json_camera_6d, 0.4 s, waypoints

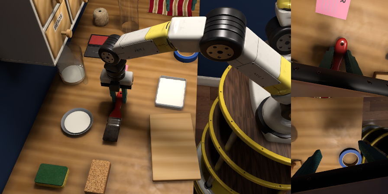R 155 -396 1207, 0 60 80, 100 -3 2, 100. L -103 7 1075, 0 60 80, 99 11 -8, 30. Camera 894, 0 -60 -80
{"right": {"position": [0.155, -0.396, 1.207], "rotation": [-0.037, -0.797, 0.602, 0.999, -0.030, 0.021], "gripper": 0.100}, "left": {"position": [-0.103, 0.007, 1.075], "rotation": [0.140, -0.794, 0.592, 0.990, 0.114, -0.082], "gripper": 0.030}}

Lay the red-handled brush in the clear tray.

{"right": {"position": [0.155, -0.397, 1.207], "rotation": [-0.037, -0.797, 0.602, 0.999, -0.030, 0.021], "gripper": 0.100}, "left": {"position": [-0.066, -0.051, 1.057], "rotation": [0.032, -0.797, 0.603, 0.999, 0.027, -0.018], "gripper": 0.000}}
